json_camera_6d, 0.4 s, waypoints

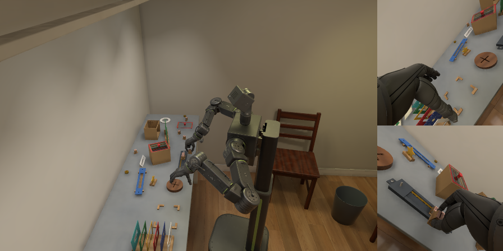R 8 184 1900, 2 86 50, -100 -3 9, 9, tips 13 23 105, 13 53 105, 5 37 60, -8 34 53, -18 33 48. L -37 297 1381, 2 86 50, 94 15 -30, 81, tips 13 10 103, 18 -89 104, 3 -90 105, -11 -90 102, -24 -88 86. Base. Camera 2079, -2 -86 -50
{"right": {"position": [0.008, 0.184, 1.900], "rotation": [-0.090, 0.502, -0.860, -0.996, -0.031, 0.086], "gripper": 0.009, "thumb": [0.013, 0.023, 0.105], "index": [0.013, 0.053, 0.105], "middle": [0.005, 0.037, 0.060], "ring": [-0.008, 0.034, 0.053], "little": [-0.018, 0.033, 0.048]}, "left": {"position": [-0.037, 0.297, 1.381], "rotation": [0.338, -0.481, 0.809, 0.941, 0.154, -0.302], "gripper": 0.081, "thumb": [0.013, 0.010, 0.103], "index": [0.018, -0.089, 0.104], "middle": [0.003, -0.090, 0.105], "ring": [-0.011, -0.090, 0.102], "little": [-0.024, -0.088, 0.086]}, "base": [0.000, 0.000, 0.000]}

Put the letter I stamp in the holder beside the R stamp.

{"right": {"position": [-0.040, 0.197, 1.906], "rotation": [-0.099, 0.497, -0.862, -0.995, -0.038, 0.092], "gripper": 0.006, "thumb": [0.013, 0.025, 0.104], "index": [0.013, 0.050, 0.105], "middle": [0.005, 0.037, 0.060], "ring": [-0.008, 0.034, 0.053], "little": [-0.017, 0.033, 0.049]}, "left": {"position": [-0.037, 0.297, 1.381], "rotation": [0.338, -0.480, 0.809, 0.941, 0.154, -0.302], "gripper": 0.081, "thumb": [0.013, 0.010, 0.103], "index": [0.018, -0.089, 0.104], "middle": [0.003, -0.090, 0.105], "ring": [-0.011, -0.090, 0.102], "little": [-0.024, -0.088, 0.086]}, "base": [0.000, 0.000, 0.000]}
